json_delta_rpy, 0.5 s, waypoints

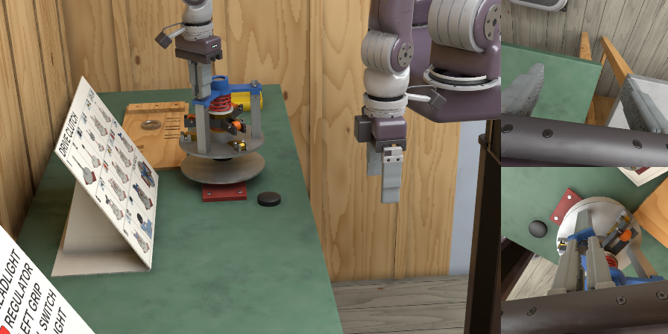R 511 -186 245, -1 0 -100, 70 -71 -1, 12. L 230 330 250, 0 0 -100, 0 100 0, 94. Base. Camera 537 1544 856, -7 -90 -42, -100 9 -3

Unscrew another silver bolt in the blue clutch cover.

{"right": {"position": {"x": 0.3, "y": -0.1, "z": 0.1}, "rotation": {"roll": 0.0, "pitch": -0.1, "yaw": 36.3}, "grip": 0.00}, "left": {"position": {"x": -0.1, "y": 0.0, "z": 0.0}, "rotation": {"roll": 0.0, "pitch": -0.1, "yaw": 0.0}}}
